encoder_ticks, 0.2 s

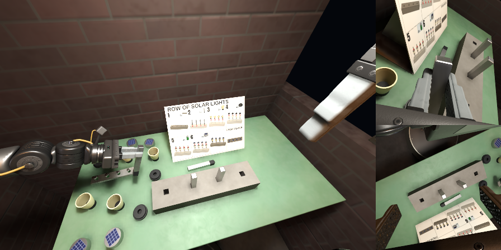R joints 154 47 -82 132 -70 72 -159, 238 -211 532, -8 21 -98, -2 98 21, 110. L joints 72 71 -97 128 -13 6 81, 438 189 202, 29 -86 -42, -87 -42 25, 19. Torso joints 702. Base. Camera 131 -1 662, 70 -1 -71, -2 -100 0
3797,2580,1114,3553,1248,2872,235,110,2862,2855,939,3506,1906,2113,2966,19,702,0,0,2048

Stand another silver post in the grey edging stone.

3797,2580,1114,3553,1248,2872,235,110,2786,2842,933,3546,2008,2120,2842,0,702,0,0,2048
